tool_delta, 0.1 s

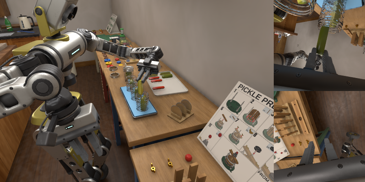R -125 352 303, 29 96 -4, -94 28 -20, 28. L 7 382 767, -44 37 -82, 88 -1 -47, 17. Base. Camera 1413, -2 50 87, 100 3 0

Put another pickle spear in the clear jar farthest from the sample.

R500500500 L533500513500500500498 B500500500
